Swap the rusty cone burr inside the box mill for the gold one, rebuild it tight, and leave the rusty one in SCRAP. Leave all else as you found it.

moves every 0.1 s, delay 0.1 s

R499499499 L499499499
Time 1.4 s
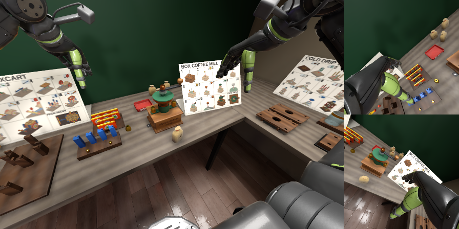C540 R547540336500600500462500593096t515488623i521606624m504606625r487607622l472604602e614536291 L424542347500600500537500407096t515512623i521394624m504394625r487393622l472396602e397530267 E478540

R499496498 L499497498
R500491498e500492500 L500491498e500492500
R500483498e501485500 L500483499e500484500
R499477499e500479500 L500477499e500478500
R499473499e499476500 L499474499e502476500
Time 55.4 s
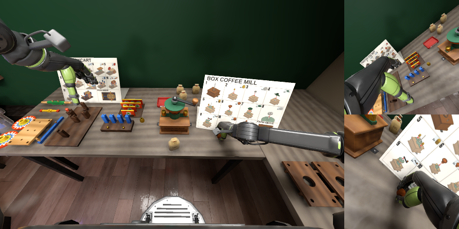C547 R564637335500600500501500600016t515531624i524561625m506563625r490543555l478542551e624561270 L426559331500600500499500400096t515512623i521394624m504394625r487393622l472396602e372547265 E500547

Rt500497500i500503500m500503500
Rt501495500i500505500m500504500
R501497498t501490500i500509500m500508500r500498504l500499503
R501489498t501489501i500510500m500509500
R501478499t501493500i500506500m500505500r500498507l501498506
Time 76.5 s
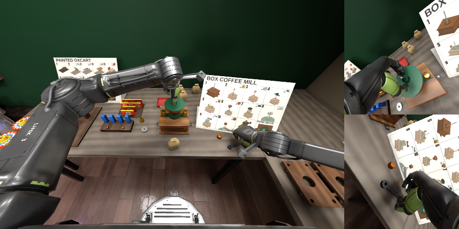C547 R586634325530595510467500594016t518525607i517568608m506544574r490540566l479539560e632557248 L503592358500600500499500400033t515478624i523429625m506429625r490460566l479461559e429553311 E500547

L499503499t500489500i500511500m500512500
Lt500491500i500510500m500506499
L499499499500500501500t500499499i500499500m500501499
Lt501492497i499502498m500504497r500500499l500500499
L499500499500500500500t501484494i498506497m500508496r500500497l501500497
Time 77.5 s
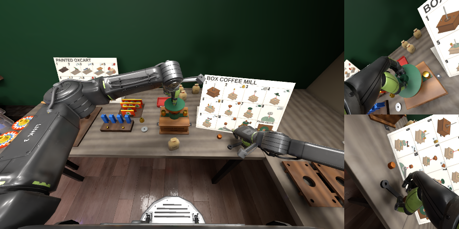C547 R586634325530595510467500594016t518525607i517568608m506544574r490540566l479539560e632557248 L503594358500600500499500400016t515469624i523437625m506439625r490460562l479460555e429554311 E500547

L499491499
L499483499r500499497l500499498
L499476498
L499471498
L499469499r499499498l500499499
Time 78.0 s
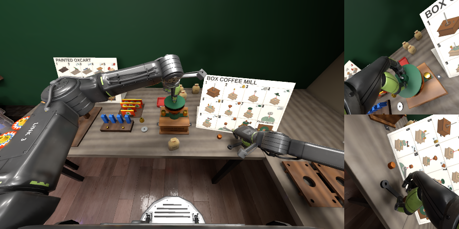C547 R586634325530595510467500594016t518525607i517568608m506544574r490540566l479539560e632557248 L503588358500600500499500400016t515469624i524437625m507439625r491459558l479460553e429551311 E500547

L498470499
L494473496e498484498
L487478493r500498499l500499499e492487497
L476490487e480496495
L467502482e469503492
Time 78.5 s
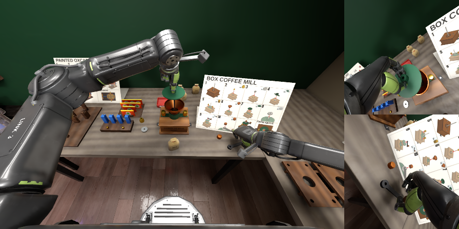C547 R586634325530595510467500594016t518525607i517568608m506544574r490540566l479539560e631557248 L501574357500600500499500400016t515469624i524437625m506439625r490458556l478458551e427544310 E500547

L461514479
L459522478
L460527479
L462529479
L462531479
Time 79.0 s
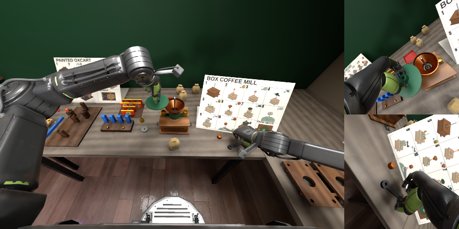C547 R586634325530595510467500594016t518525607i517568608m506544574r490540566l479539560e632557248 L481583347500600500499500400016t515469624i524437625m506439625r490457556l478458551e407550303 E500547

L463532480
L464532480e466515471
L464533481e467512468
L465535481
L466536481
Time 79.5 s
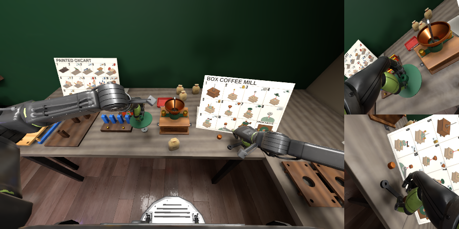C547 R587634325530595510467500594016t518525607i517568608m506544574r490540566l479539560e632557248 L461602336500600500499500400016t515469624i524437625m506439625r490457556l478458551e387560287 E500547

L468536482
L470538484
L475535487
L482530490
L490523494
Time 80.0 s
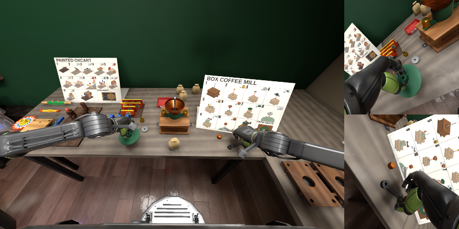C547 R587634325530595510467500594016t518525607i517568608m506544574r490540566l479539560e632557249 L445622328500600500500500400016t515469624i524437625m506439625r490457556l478458551e375566269 E500547

L496518497
L499514499
L500512499
L500507499
L500503499t501486496i499507498m499506498
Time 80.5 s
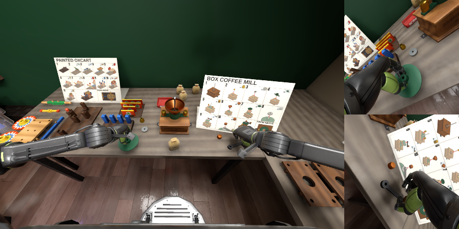C547 R587634325530595510467500594016t518525607i517568608m506544574r490540566l479539560e632557249 L442633327500600500500500400016t515469624i524437625m506439625r490457556l478458551e374570266 E500547

L500501500t500495499i500502499m500502499
Lt500501500i500499500m500499500
Lt500503500i500497500m501497500
Lt500505500i500495500m500495500
Lt500507500i500492500m500489500r500502504l500502503
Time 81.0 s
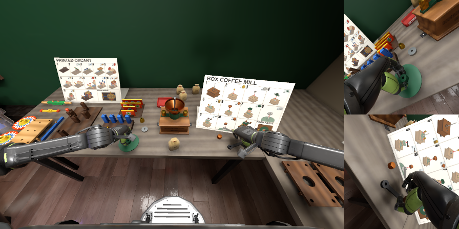C547 R587634325530595510467500594016t518525607i517568608m506544574r490540566l479539560e632557249 L442634327500600500500500400021t515472624i524435625m507437625r490457556l478458551e374570267 E500547

Lt500505500i500495500m500491500l500501503
Lm500495500r500502507l501502506
L500496499r500500504l501501503e500495502
L500488499m500501500r500500502
L501480501499498500500t500498500i500499500r500501504l500501503
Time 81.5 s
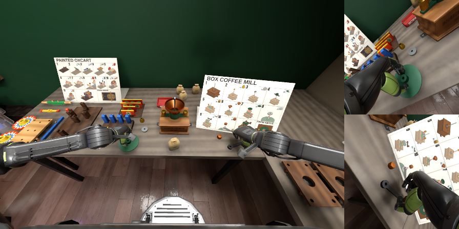C547 R587634325530595510467500594016t518525607i517568608m506544574r490540566l479539560e632557249 L442633327500600500500500400034t515478624i524429625m506428625r490459562l479460556e374569267 E500547

L504474506496495499500t501491499i499502500m500503499r500501502
L510471513493492497500t500499500i499500500m500501500r500500503
L516470520490489496500t500492499i499504500m500504499r500500499l501500500
L521471525489487495500t500501500i500499500m500500501r500500501l501500501
L523472527489486495500t500493499i500503500m500503500r500500499l500499499
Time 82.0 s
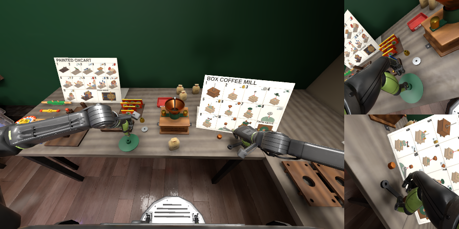C547 R587634325530595510467500594016t518525607i517568608m506544574r490540566l479539560e632557249 L448619333506599488513488402025t515472624i523431625m506431624r490460565l479461559e378566275 E500547

L523474528489487496500t500504501i501500501m500500501r500500501l500500501
L524475528489487496500e532489535
L524477528489487495500e535488533
L525478528490486495500e537490530
L525479528490487496500e540490528
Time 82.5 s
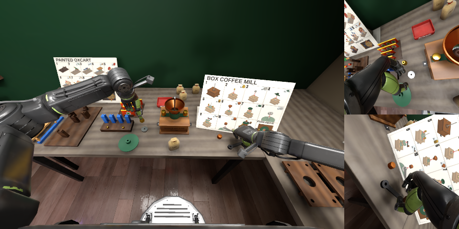C547 R587633325530595510467500594016t518525607i517568608m506544574r490540566l479539560e632557248 L462605348520593470535465413028t515474624i524431626m506432625r490460566l479461560e395560295 E500547

L525480528490487496500
L526482528490487496500
L527483528490486495500
L528484527490487495500
L527486525491489496500
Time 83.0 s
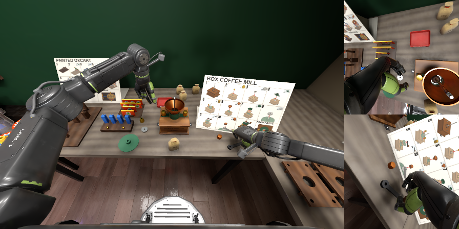C547 R586634325530595510467500594016t518525607i517568608m506544574r490540566l479539560e632557248 L477595363536584459551445434028t515475624i524431626m506432625r490460566l479461560e419555308 E500547

L526492521493491498500
L524498514497495499500
L519504505
L511509498
L505510495
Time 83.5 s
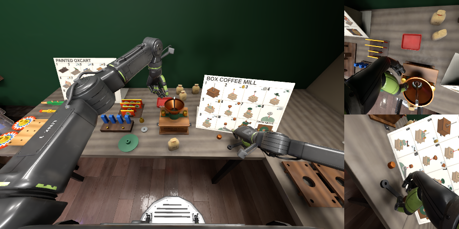C547 R586634325530595510467500594016t518525607i517568608m506544574r490540566l479539560e631557248 L491594371543579455555438444028t515475624i524431626m506432625r490460566l479461560e443551312 E500547

hold
hold
L499499499
hold
L500501498
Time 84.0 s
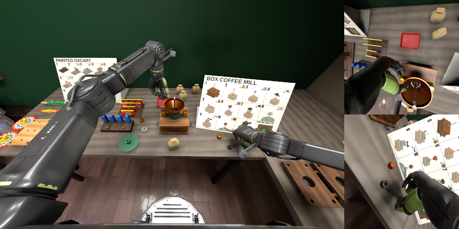C547 R586634325530595510467500594016t518525607i517568608m506544574r490540566l479539560e632557248 L492596370543579456555439444028t515475624i524431626m506432625r490460566l479461560e443553312 E500547

L502506495
L503511492501499499500
L505512492
L505512492500500500500
L506510492
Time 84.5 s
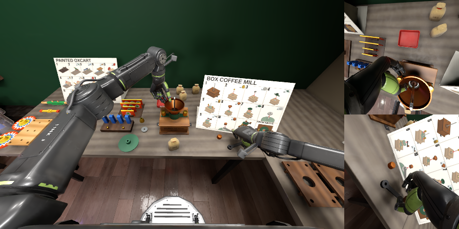C547 R586634325530595510467500594016t518525607i517568608m506544574r490540566l479539560e632557248 L494601367544579457556439444028t515475624i524431626m506432625r490460566l479461560e441556312 E500547

L504508494t500495500i500507500m500505500
L502504496
L500501498t500495500i500507500m500506500
Lt500496500i500507500m500506500
Lt500496500i500507500m500506500
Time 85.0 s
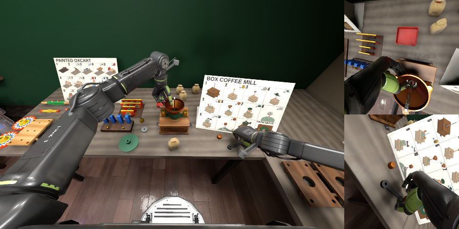C547 R586634325530595510467500594016t518525607i517568608m506544574r490540566l479539560e632557248 L496604365543579457556439444016t515470624i524439626m506438626r490460566l479461560e440559312 E500547

Lt500496500i500507499m500506500
Lt500495500i499508499m500506500
Lt499495500m500506500
Lt499495500i499501500m500505500
Lt500495500
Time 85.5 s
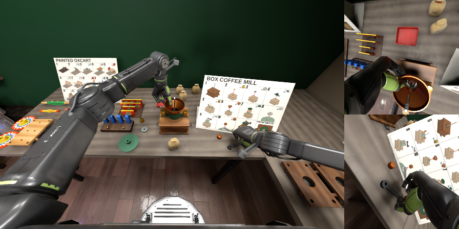C547 R586634325530595510467500594016t518525607i517568608m506544574r490540566l479539560e632557248 L496604365543579457556439444000t515463625i524448626m506447626r490460566l479461560e440559312 E500547

Lt500497500i500500499
Lt501493497i499507498m499505497r500500499l500500499
Lt502485493i498511496m499510494r500500497l500500498
L499496499t502478490i497513495m499513493l501500497
L499488499m499511494r500500497e501491500
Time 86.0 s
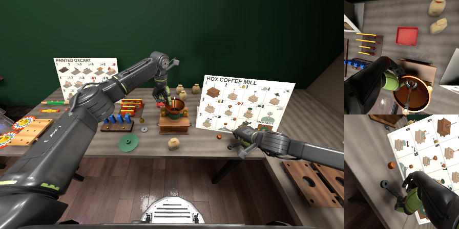C547 R586634325530595510467500594016t518525607i517568608m506544574r490540566l479539560e632557248 L496604365543579456556439444000t515461624i524449625m507449625r490460564l479461558e440559312 E500547

L499479499r500500497l501499497e503486501
L499473499r500500497e503485499
L500469498r500500497l500500498
L499469498t503479491r500500497l500500498
L499469499
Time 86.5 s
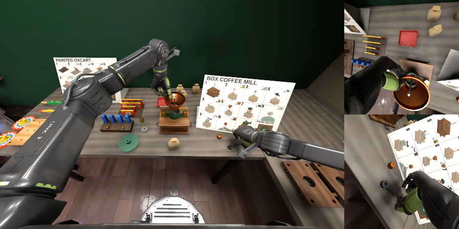C547 R586634325530595510467500594016t518525607i517568608m506544574r490540566l479539560e632557248 L496592365543579457556439444000t515460624i524450625m507449625r490460560l479461554e441552312 E500547

L499469499i497510496r500499498l500499498
L499470499
L499470499
L498473496r499499499l500499499
L494481491500502500500e492487497
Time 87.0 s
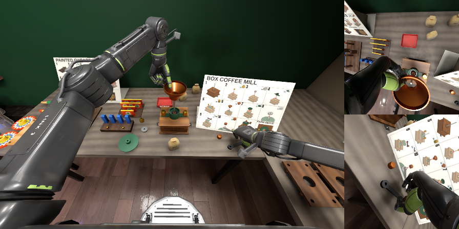C547 R586634325530595510467500594016t518525607i517568608m506544574r490540566l479539560e632557248 L496576365543579457556439444000t515460624i524450625m507449625r491459557l479460552e445543311 E500547

L488493485500504499500e475491498
L483507477500506499500r500499499l500499499e461499497
L479520470499507500500e455510495
L477529467499508500500e454518493
L477534466500510499500
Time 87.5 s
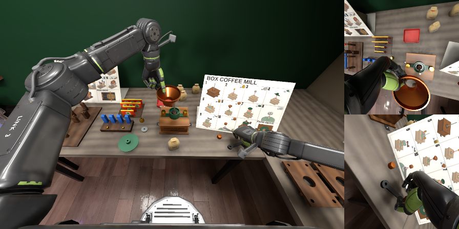C547 R586634325530595510467500594016t518525607i517568608m506544574r490540566l479539560e632557248 L489579354539579453550439439000t515460624i524450625m507449625r490458556l478458551e430541310 E500547

L478537467499510500500
L479540470499509500500
L481542472499510500500
L482543473500510500500
L484544476500510500500
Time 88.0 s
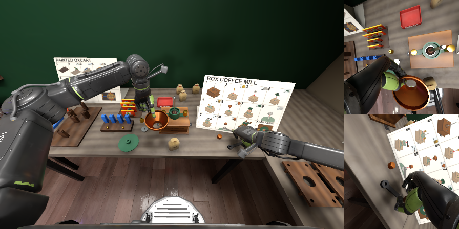C547 R586634325530595510467500594016t518525607i517568608m506544574r490540566l479539560e632557248 L477604336528579446537439430000t515460624i524450625m507449625r490458556l478458551e407557303 E500547

L486544480499509500500e482520488
L490542485499508500500e489520491
L493535491500506500500e494521493
L497525496500504500500e498515496
L499518499
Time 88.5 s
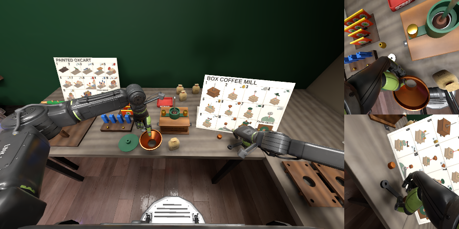C547 R587634325530595510467500594016t518525607i517568608m506544574r490540566l479539560e632557248 L472624330521579443528439426000t515460624i524450625m507449625r490458556l478458551e402566299 E500547

L499514499
L499511499
L499506499
L499503499t502487495i498506497m498507496
Lt500498500i500501500m500501500
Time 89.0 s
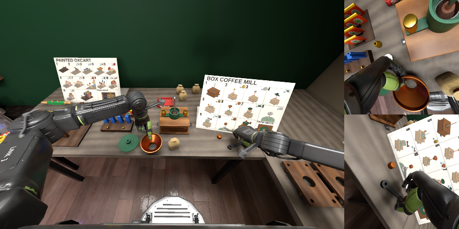C547 R587634325530595510467500594016t518525607i517568608m506544574r490540566l479539560e632557248 L472631329521579442527439426000t515460624i524450625m507449625r490458556l478458551e402570298 E500547

L500500499t500502500i500498500m500498500
Lt500504500i500496500m501496500
Lt500507499i500491499m501490499r500501501l500501501
Lt500515500i500480499m500482499r500503503
Lt500510500i499485500m499487500r500501506l501502505
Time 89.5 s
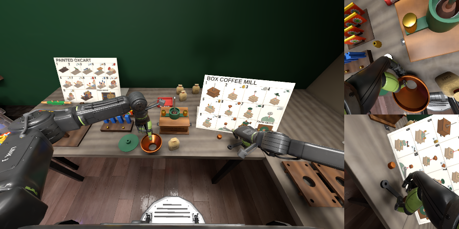C547 R587634325530595510467500594016t518525607i517568608m506544574r490540566l479539560e632557248 L472631329521579442527439426009t515466624i524443625m508442625r490458557l478459551e402571298 E500547

Li499492500r500501505l501501503
Ll501501506
L498495503r500500502
L496488507t500501500i500499500m500499500r500500502l500501504
L495482511501501500500r500500502
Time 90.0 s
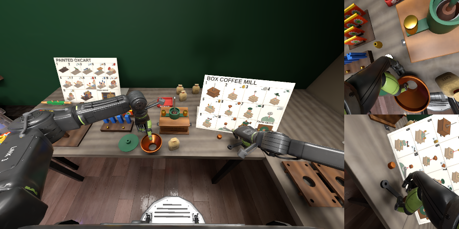C547 R587634325530595510467500594016t518525607i517568608m506544574r490540566l479539560e632557248 L472630331521579442527439426028t515475624i524432625m507431625r490460563l479461558e402570298 E500547

L494477514502501500500r500500502
L496473514506502501500r500500502
L498471513512504503500
L502471514515505504500
L506470515516505503500
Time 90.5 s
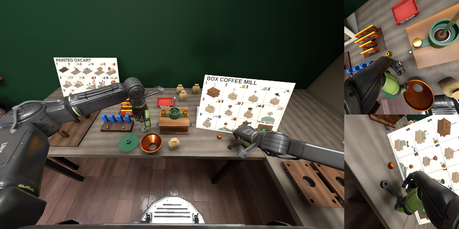C547 R587634325530595510467500594016t518525607i517568608m506544574r490540566l479539560e632557248 L470617339516586452525450417030t515475624i524430625m507430625r490460566l478461559e402564299 E500547

L511472516516506503500e507481506
L514474518517506504500e510482507
L517478518517505504500
L520480518516505504500
L522486517516506504500
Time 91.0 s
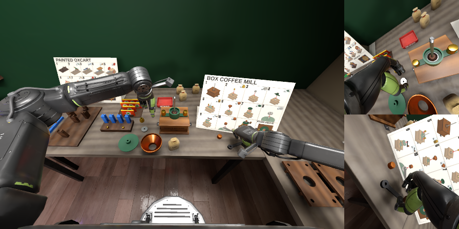C547 R586633325530595510467500594016t518525607i517568608m506544574r490540566l479539560e632557248 L477603350506598480518479404030t515475624i524430625m507430625r490460566l478461559e407555303 E500547

L522490517516505503500
L519499514511504502500
L515506510506502501500
L509513506503501500500
L503515502
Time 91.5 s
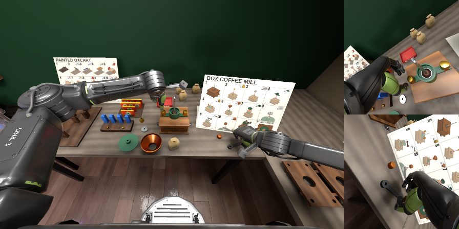C547 R586634325530595510467500594016t518525607i517568608m506544574r490540566l479539560e632557248 L488602358500600499511499401030t515475624i524430625m507430625r490460566l478461559e416554307 E500547

L499511500501500500500
L499504498
hold
hold
L499499499500505500500
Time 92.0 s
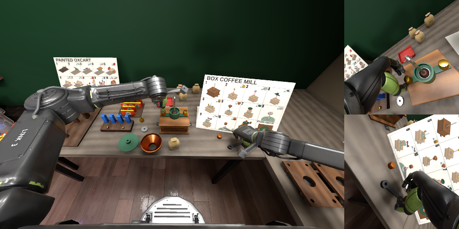C547 R586633325530595510467500594016t518525607i517568608m506544574r490540566l479539560e632557248 L488607359500600500511500401030t515475624i524430625m507430625r490460566l478461559e417557307 E500547

L499500500500510500500
L499501500500513500500
L499501499500515500500e490498496
L499501499500516500500
L499501499500516500500
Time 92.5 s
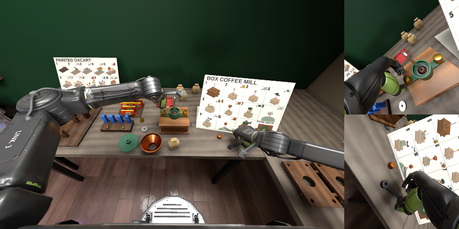C547 R586634325530595510467500594016t518525607i517568608m506544574r490540566l479539560e632557248 L488607359500600500490500401030t515475624i524430625m507430625r490460566l478461559e413557306 E500547

L499501499500516499500
L499501499500516499500
L499501499500516500500
L499501499500516500500
L499501499500515500500
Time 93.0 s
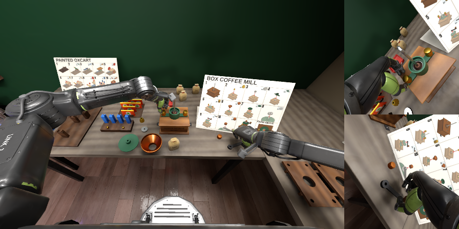C547 R586634325530595510467500594016t518525607i517568608m506544574r490540566l479539560e632557248 L488609359500600500460500408030t515475624i524430625m507430625r490460566l478461559e408558303 E500547

L499501499500515500500
L499501499500516499500
L499502499500515499500e496498498
L499505500500509500500
L499507500t500495500i500504500m500506500
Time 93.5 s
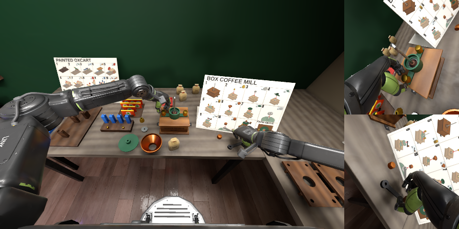C547 R587634325530595510467500594016t518525607i517568608m506544574r490540566l479539560e632557248 L488610359500600500436500423030t515475624i524430625m507430625r490460566l478461559e405559302 E500547

L500507498t500489500i500510500m500512500
L500503499i500511500
L499500499t500502500i500504500m500505500
Lt501496499i499500500m499502499
Lt501489496i499502498m499505497r500499498l501499498
Lt502482495i499506498m499508496r500500497
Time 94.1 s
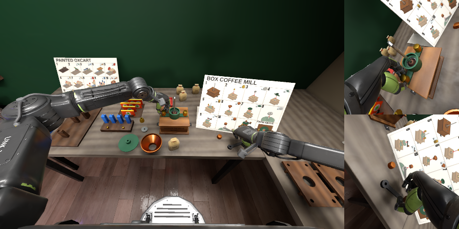C547 R586634325530595510467500594016t518525607i517568608m506544574r490540566l479539560e632557248 L488613359500600500436500424019t515472625i524437626m507438626r490460566l478461559e406560302 E500547

Lt502482494l501500497
Lt501483495i499507498m500509496r500500497l500500498
Lr500500497l500500498
Lr500500497l501500498
Lr500500497l501499498
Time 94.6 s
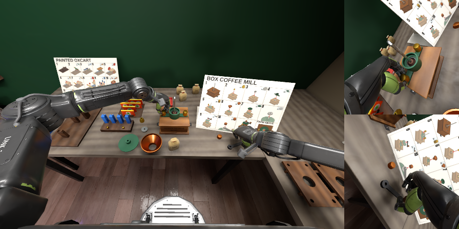C547 R586634325530595510467500594016t518525607i517568608m506544574r490540566l479539560e632557248 L488613359500600500436500424017t515470624i524437625m507438625r490460561l479460556e406560302 E500547

L499499499500496500500
L499499499500489500500r500499497l500500498
L498499499500474500500e508513503
L498499499500458500500l500500498
L499499500500447500500
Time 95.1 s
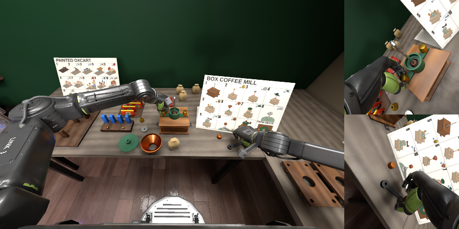C547 R586634325530595510467500594016t518525607i517568608m506544574r490540566l479539560e632557248 L488613359500600499460499409017t515469624i524437625m507438625r491459557l479460553e407562303 E500547

L499499500501443500500t501484495r499499499l500499499e541501517
L499499500501441500500e548497517
L499499500500442500500
L498499500500449501500r500498499l500499499e547498510
L498499500500459501500e538486507
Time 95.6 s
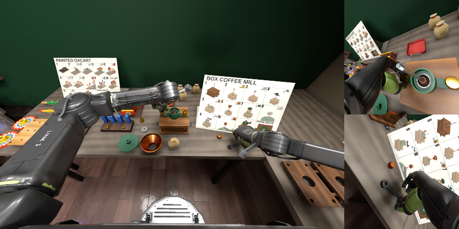C547 R586634325530595510467500594016t518525607i517568608m506544574r490540566l479539560e631557249 L488613359501600500560499420017t514470624i524438625m507438625r490458556l478459551e428564310 E500547

L498499500500476501500
L498498499500491500500
hold
hold
L498498499500504500500t503487497i499504499m499507498e497492500
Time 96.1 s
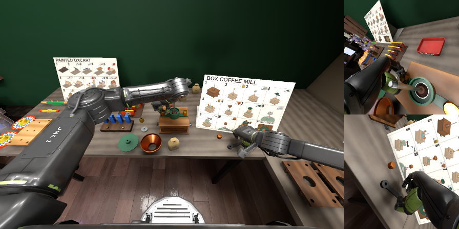C547 R586633325530595510467500594016t518525607i517568608m506544574r490540566l479539560e631557248 L488612359500600500581500441017t514470624i524439625m507438625r490457556l478458551e438561312 E500547

L499498499500511500500t501496499i500501500m500502499e492485500
L499499499499527500500t500501500i500499500m500499500
L499499499499543500500t499503500i500497500m500497500
L498499499500553500500t499504500i500496500m500495500
L498499499500557499500
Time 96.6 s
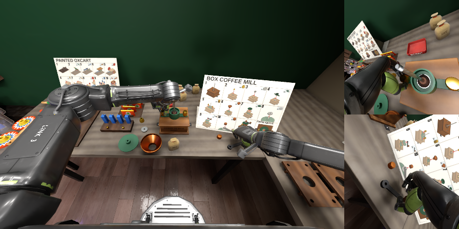C547 R586634325530595510467500594016t518525607i517568608m506544574r490540566l479539560e631557248 L488613359500600500544500410022t514473624i524436625m506436625r490457556l478458551e429557311 E500547

L499499499499557499500i500498500m500496500r500501502l500501501
L500499499499555500500t501495500i500503500m500504500r500503510l501503509e464499485
L500499499500549499500t501494500i500504500r500503510
L499499500501542499500t501494500i500504500m500505500
L499499499501525499500t501495500i500499500m500504500
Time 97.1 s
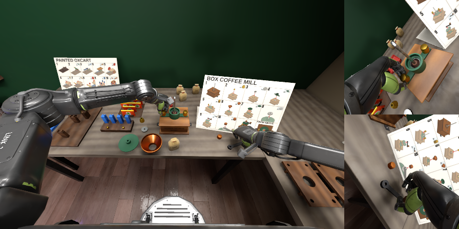C547 R586634325530595510467500594016t518525607i517568608m506544574r490540566l479539560e632557248 L488613359499600500450499414020t514471624i524435626m507437625r490460565l479461559e408556304 E500547

L499499499500503499500t501495499i499503499m500502499
L500499499499480499500t501489496i499506498m500504497r500500497l500500498e506505503
L500499499500463499500t500489496i499508498m500505497l501500497
L500499499501451499500t501488496i499508498m499506498r500500497
L500498499501444500500t502487496i498509498r500500497l501499497
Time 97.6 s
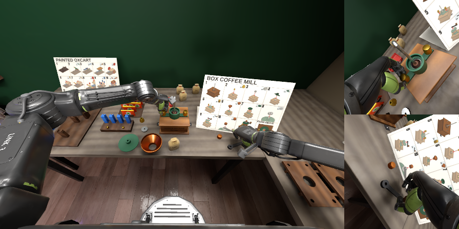C547 R587634325530595510467500594016t518525607i517568608m506544574r490540566l479539560e632557248 L488613359500600499472499404016t514469624i524436625m507438624r490460563l479461557e409558304 E500547

L500498499500441500500t503485496m499506498r500500497e546499517
L500498500500441500500t504484495i498509497r500500497l500500498
L499498500500446501500m500506498r500500497l500500498e549501511
L499498499500454501500t504485496i499507498m500505499e543497507
L499498499500473501500t502493498i499503499m500502499r500499500e528493504
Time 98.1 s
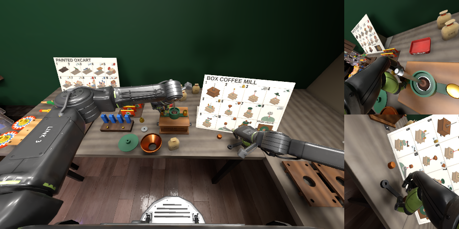C547 R586634325530595510467500594016t518525607i517568608m506544574r490540566l479539560e632557248 L488612359501600500568499427015t513469624i524437625m505440624r490460559l479461554e431559311 E500547

L499498499500495501500t500501500i500499500m500499500r500500502l500500501
L499498500500518500500t500503500i500497500m500497499
L499498500500538500500t500504500i500496500m500495500e469490496
L498499499500550500500t500504500i500496500
L498499499499556500500
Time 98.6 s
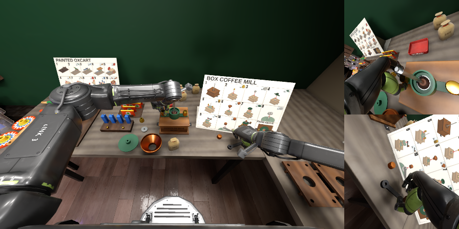C547 R586634325530595510467500594016t518525607i517568608m506544574r490540566l479539560e632557248 L488612359500600500549500413024t513473624i524433625m505435625r490460561l479460554e430556311 E500547

L499499499499558500500t501501500m500498500r500500502l501500502e454498486
L499499499500557499500t502498500i500501500m501500500r500500504l500500505e460496485
Re501498501 L499500499500552499500t502495500i500504500m501504500r500500505e470494486
L499499499500546499500m501504500l500500503
L499499500500529499500t501496500i500505500m500504500
